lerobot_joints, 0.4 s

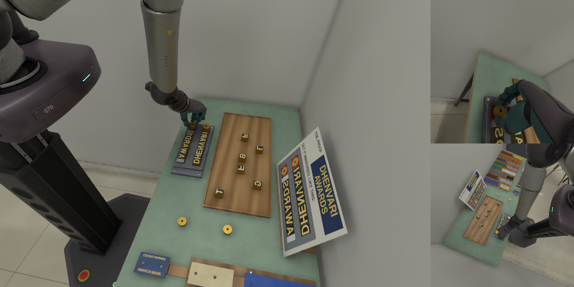R joints -23 71 14 116 -18 -36 -25, 330 295 51, 0 0 -100, 41 91 0, 17, tips 12 29 124, 24 60 125, 6 62 125, -10 41 59, -21 39 53. Torso joints 866. Base. Camera 546 -294 610, -14 67 -73, 98 22 1
{"j1.pos": -22.7, "j2.pos": 70.7, "j3.pos": 14.4, "j4.pos": 115.6, "j5.pos": -17.7, "j6.pos": -35.6, "j7.pos": -24.7, "grip.pos": 18, "thumb_x.pos": 11.7, "thumb_y.pos": 28.6, "thumb_z.pos": 123.9, "index_x.pos": 23.7, "index_y.pos": 59.5, "index_z.pos": 124.9, "middle_x.pos": 5.8, "middle_y.pos": 62.4, "middle_z.pos": 125.2, "ring_x.pos": -9.8, "ring_y.pos": 41.0, "ring_z.pos": 58.5, "little_x.pos": -21.1, "little_y.pos": 39.0, "little_z.pos": 53.1, "t1.pos": 865.9, "forward.pos": 0.0, "left.pos": 0.0, "turn_left.pos": 0.0}

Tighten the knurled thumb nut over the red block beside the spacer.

{"j1.pos": -29.6, "j2.pos": 71.0, "j3.pos": 14.1, "j4.pos": 117.9, "j5.pos": 5.7, "j6.pos": -44.9, "j7.pos": -21.3, "grip.pos": 2, "thumb_x.pos": 19.4, "thumb_y.pos": 51.7, "thumb_z.pos": 116.9, "index_x.pos": 21.8, "index_y.pos": 50.9, "index_z.pos": 122.0, "middle_x.pos": 5.4, "middle_y.pos": 52.0, "middle_z.pos": 120.8, "ring_x.pos": -9.8, "ring_y.pos": 41.9, "ring_z.pos": 56.6, "little_x.pos": -21.0, "little_y.pos": 40.1, "little_z.pos": 51.4, "t1.pos": 866.0, "forward.pos": 0.1, "left.pos": 0.1, "turn_left.pos": 0.0}
